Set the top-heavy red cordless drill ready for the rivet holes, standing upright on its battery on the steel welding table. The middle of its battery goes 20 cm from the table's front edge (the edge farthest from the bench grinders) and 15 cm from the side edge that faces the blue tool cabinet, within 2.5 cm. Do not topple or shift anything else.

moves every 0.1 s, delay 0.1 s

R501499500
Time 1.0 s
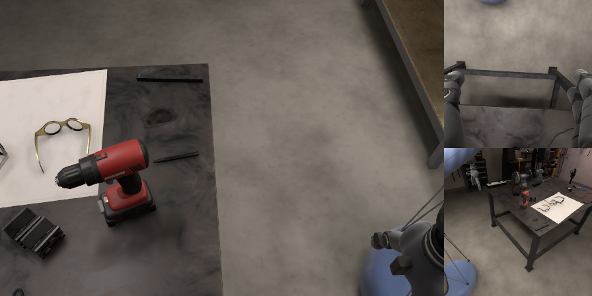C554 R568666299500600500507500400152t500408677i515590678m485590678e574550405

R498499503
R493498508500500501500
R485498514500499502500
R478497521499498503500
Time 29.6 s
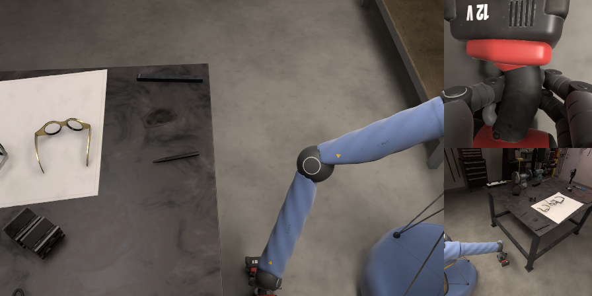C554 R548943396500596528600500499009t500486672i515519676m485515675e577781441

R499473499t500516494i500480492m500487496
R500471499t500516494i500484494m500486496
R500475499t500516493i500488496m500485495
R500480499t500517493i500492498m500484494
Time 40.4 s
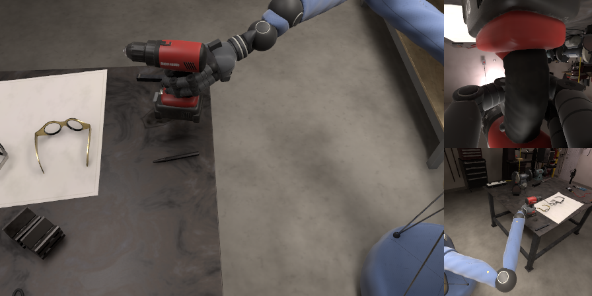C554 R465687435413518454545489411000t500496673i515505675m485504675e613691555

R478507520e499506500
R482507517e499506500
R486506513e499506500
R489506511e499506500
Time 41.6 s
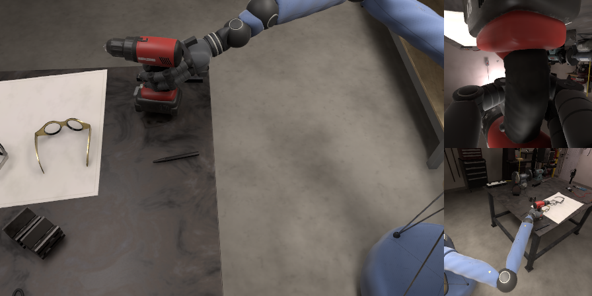C554 R453696446413519455544490411000t500496673i515504675m485504675e612695555

R501510497502500498500e497502498
R502508497502500498500e499500499
R502506497502500499500e500502500
R502504498e498503499
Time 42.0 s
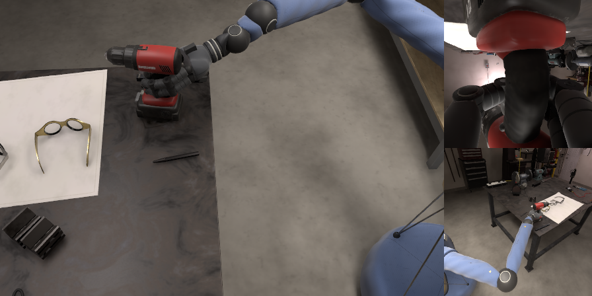C554 R453702445413521455544491411000t500496673i515504675m485504675e611696555

R501503498e498503499
R502502498e500502500
R502501498e500502500
Re500502500
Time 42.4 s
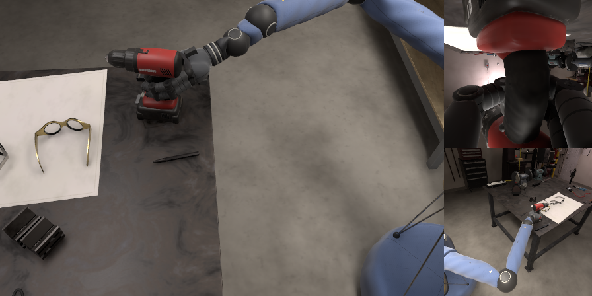C554 R453703445413521455544491411000t500496673i515504675m485504675e611697555

hold
hold
R501502499500500500500i500487494m500486494
Rt500507495i500497498m500496498
Rt500485502i500515502m500515502
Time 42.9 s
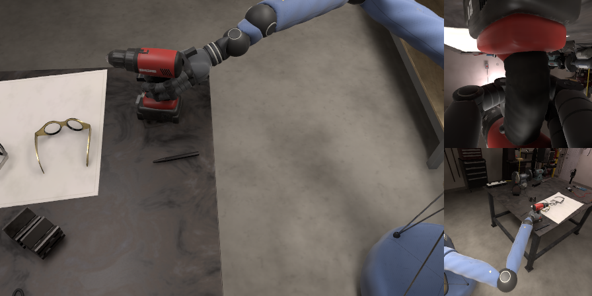C554 R453704445413521455544491411000t500496673i515505675m485504675e611697555

Rt500472503i500522502m500521502
Ri500520503m500528503
Rt500481502i500519502
hold
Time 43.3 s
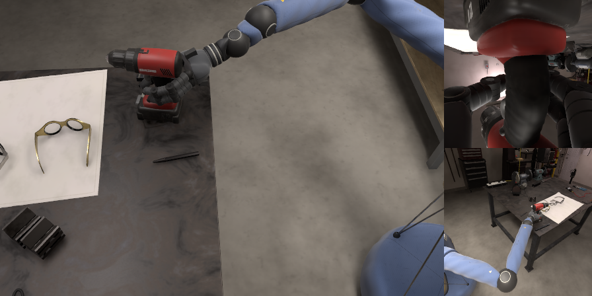C554 R453704445413521455544491411038t500469676i515527678m485530678e611697555

R501498499
hold
Ri500501500
Rt500496500i500504500m500504500
Rt500488500i500512500m500512500
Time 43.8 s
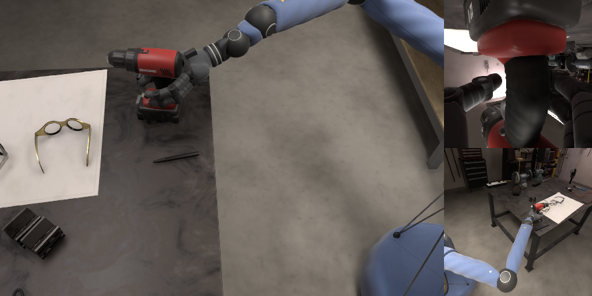C554 R453704445413521455544491411049t500464677i515535678m485535678e611697555

Rt500480500i500520500m500520500
Rt500480500i500520500m500520500
hold
hold
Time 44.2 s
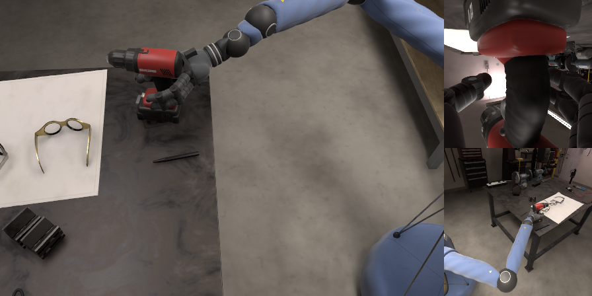C554 R453704445413521455544491411089t500443677i515555678m485555678e611697555

hold
hold
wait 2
R507498502t500492500i500508500m500508500
R513498505t500483500i500517500m500517500
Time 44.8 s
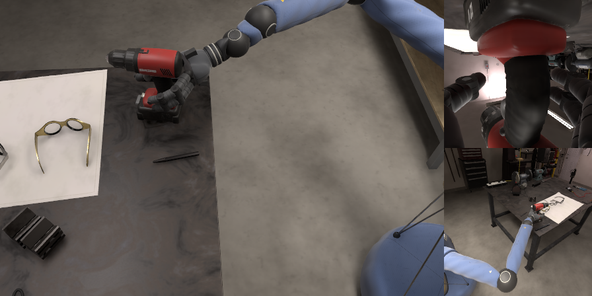C554 R454704445413521455544491411104t500436677i515563678m485562678e612697555

R517497507t500478500i500520500m500523500
R519497508t500478500i500523500m500520501e516499511
R520497508t500487501m500511501
R520496509i500509499m500509499
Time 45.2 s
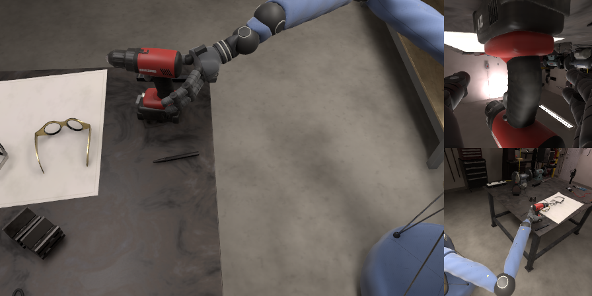C554 R461704449413521455544491411152t500412677i515588679m485585679e618697560

R521497509t500495499m500505499
R522497510t500497499
R526497512
R530497513
